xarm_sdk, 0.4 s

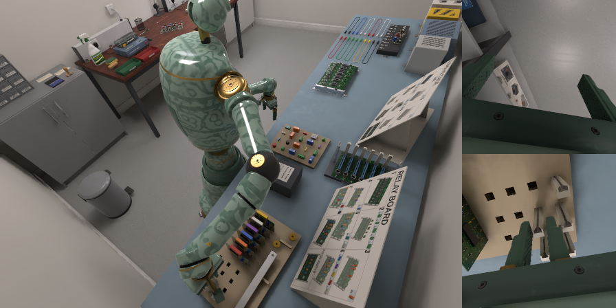R -264 -651 904, 0 0 -100, -91 -42 0, 20. L 398 105 706, 0 0 -100, 0 100 0, 110. Base. Camera -166 -869 1697, 16 62 -77, 89 -42 -15
right.set_servo_cartesian([-264.5, -650.7, 903.6, -179.9, 0.0, -64.9])
right.set_gripper_position(152)
left.set_servo_cartesian([397.9, 105.0, 706.0, 180.0, 0.0, -180.0])
left.set_gripper_position(850)
base.move(0.0, 0.0, 0.0)

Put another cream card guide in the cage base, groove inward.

right.set_servo_cartesian([-264.2, -651.0, 909.0, -179.9, 0.0, -64.9])
right.set_gripper_position(54)
left.set_servo_cartesian([398.1, 105.1, 705.8, 180.0, 0.0, -180.0])
base.move(0.1, 0.0, 0.0)
